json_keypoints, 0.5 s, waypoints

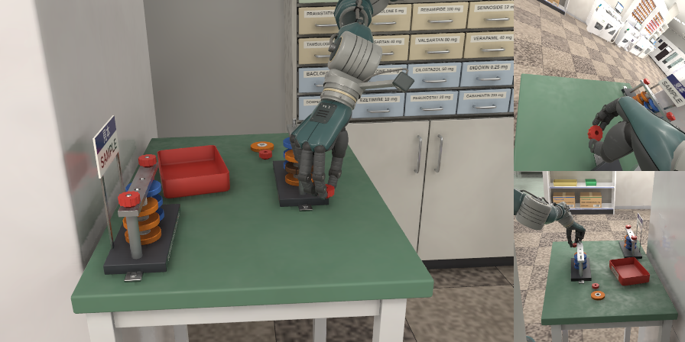R 440 137 66, -1 -1 -100, 58 81 -1, 22, tips 15 26 124, 24 63 126, 6 62 125, -10 43 56, -22 42 51. Camera 452 920 406, 12 -92 -37, -99 -12 -3
{"arm": {"points": [441.7, 137.8, 186.1, 428.2, 120.3, 66.3, 452.5, 154.1, 65.8], "thumb": [14.8, 26.2, 124.4], "index": [23.6, 63.2, 125.5], "middle": [5.9, 62.4, 125.4], "ring": [-10.3, 43.0, 55.6], "little": [-21.8, 41.9, 50.7]}}

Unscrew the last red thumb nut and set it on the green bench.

{"arm": {"points": [433.9, 150.4, 141.6, 425.2, 139.5, 21.7, 440.6, 160.8, 21.5], "thumb": [16.2, 45.4, 118.4], "index": [22.6, 53.1, 122.5], "middle": [5.9, 53.4, 122.4], "ring": [-10.6, 43.4, 55.3], "little": [-21.1, 41.6, 51.0]}}
